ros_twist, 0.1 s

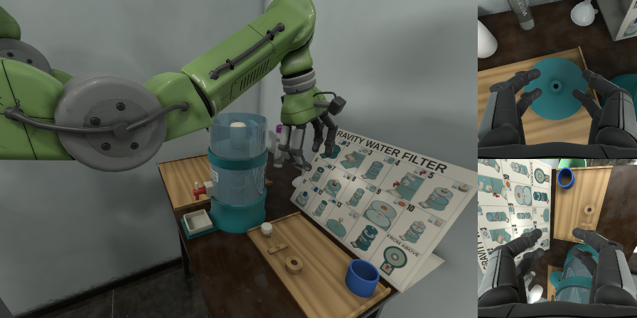R 560 -243 282, 29 -14 -95, -94 13 -30, 47, tips 18 -31 147, 18 32 146, -18 31 146, -18 -32 147. L 682 149 106, 52 -30 -80, -49 -87 1, 65, tips 19 46 147, 18 -35 147, -18 -35 147, -18 34 147. Base. Camera 160 -473 471, 58 70 -42, 77 -64 1

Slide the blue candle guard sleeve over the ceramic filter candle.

right_twist: {linear: {x: 0.022, y: -0.111, z: -0.114}, angular: {x: -0.29, y: 0.02, z: 0.57}}
right_gripper: {position: 0.069}
right_thumb: {thumb_x: 0.000, thumb_y: -0.055, thumb_z: 0.000}
right_index: {index_x: 0.000, index_y: 0.042, index_z: 0.000}
right_middle: {middle_x: 0.000, middle_y: 0.054, middle_z: 0.000}
right_ring: {ring_x: 0.000, ring_y: -0.042, ring_z: 0.000}
left_twist: {linear: {x: 0.011, y: -0.002, z: -0.006}, angular: {x: 0.00, y: 0.00, z: 0.00}}
left_gripper: {position: 0.052}
left_thumb: {thumb_x: 0.000, thumb_y: -0.031, thumb_z: 0.000}
left_index: {index_x: 0.000, index_y: 0.035, index_z: 0.000}
left_middle: {middle_x: 0.000, middle_y: 0.035, middle_z: 0.000}
left_ring: {ring_x: 0.000, ring_y: -0.025, ring_z: 0.000}
cmd_vel: {linear: {x: 0.000, y: 0.000}, angular: {z: 0.00}}
